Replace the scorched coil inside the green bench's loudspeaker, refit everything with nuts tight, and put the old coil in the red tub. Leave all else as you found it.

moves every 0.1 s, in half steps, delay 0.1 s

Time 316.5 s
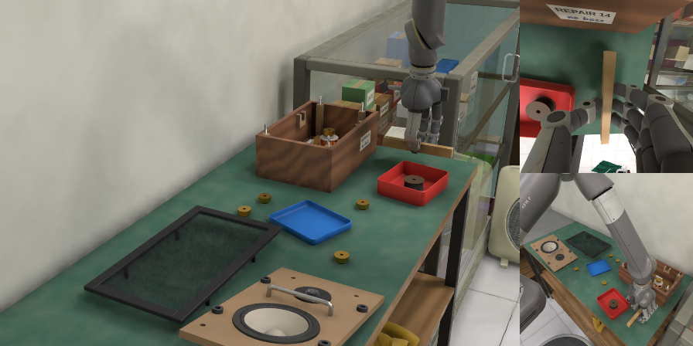C524 R597654637504600507549492587011t500483674i530517677m500517677r470517677e588505574

R496468502
R490434503
R477418508
R461420516
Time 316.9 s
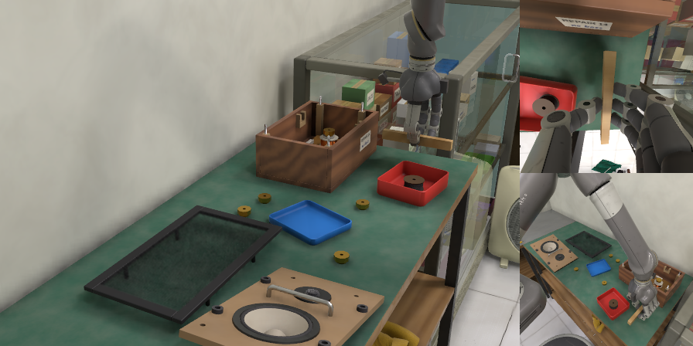C524 R596647638504600507549492587011t500483674i530517677m500517677r470517677e589501570

R441430525
R428444527
R418462533499502498500
R413478536
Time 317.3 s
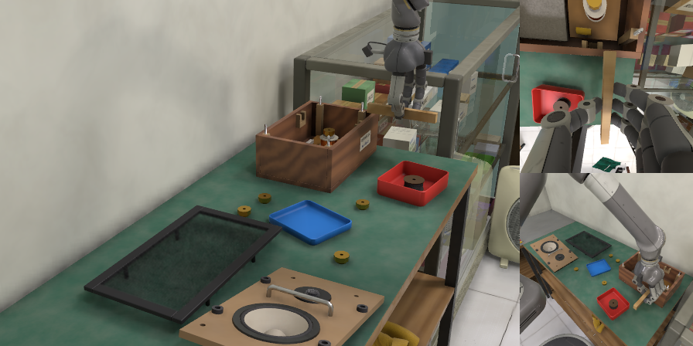C524 R584631642504600507549492587011t500483674i530517677m500517677r470517677e587498562

R408488536
R410492535
R410498535
R412502534
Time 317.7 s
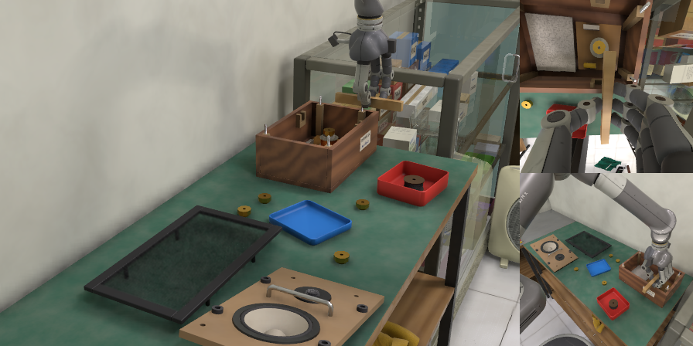C524 R565627650505600507550492586011t500483674i530517677m500517677r470517677e580507563

R420510532
R435516526
R457522517
R478524510
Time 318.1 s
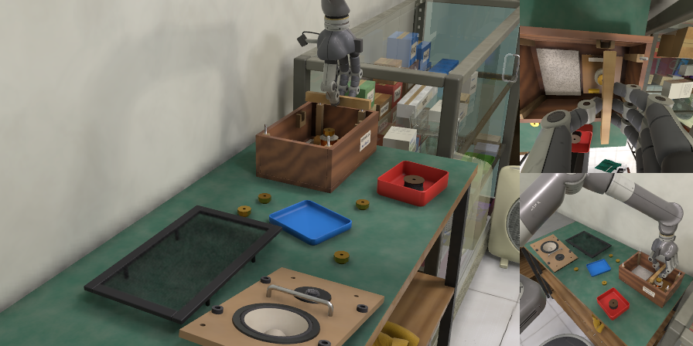C524 R547629657506600507550492586011t500483674i530517677m500517677r470517677e574519568

R493514504
R500504500
hold
hold
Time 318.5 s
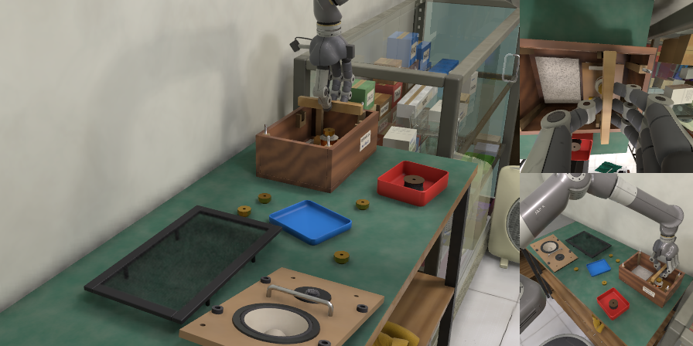C524 R544633658505600507550492586011t500483674i530517677m500517677r470517677e573522570

hold
hold
hold
R500514500
R501526502
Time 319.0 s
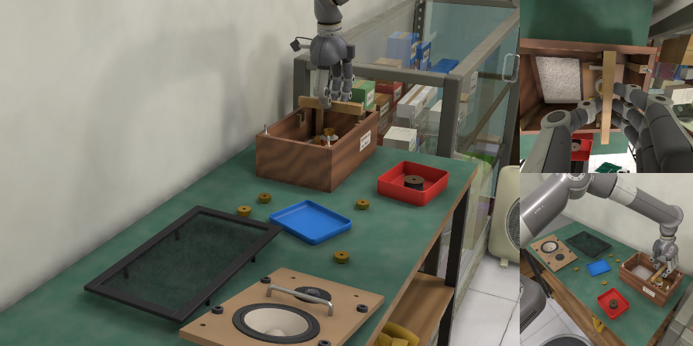C524 R544633658505600507550492586011t500483674i530517677m500517677r470517677e573522570

R501526502e490520503
R500516500498500501500
R501514497
R502516499
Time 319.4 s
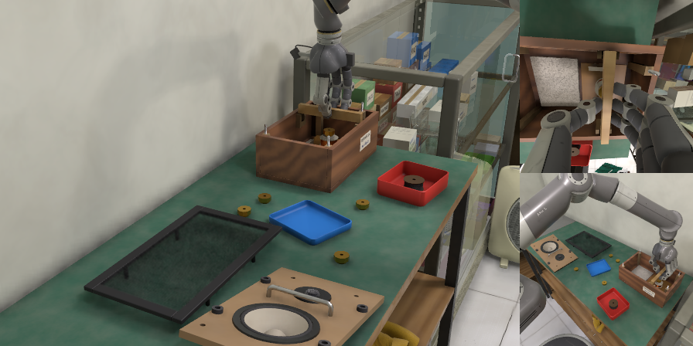C524 R544638658505600506550492586011t500483674i530517677m500517677r470517677e572525571

R500520500
R500522500
R500518500
R500514500
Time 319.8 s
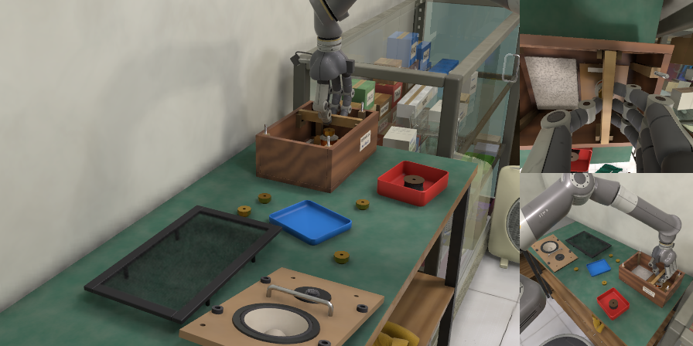C524 R544643658505600506550493586011t500483674i530517677m500517677r470517677e572528572

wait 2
R500502500
hold
Rt500510496i500494498m500493498r500494498
Rt500504498i500498499m500497499r500498499
Rt500499500i500501500m500501500r500501500
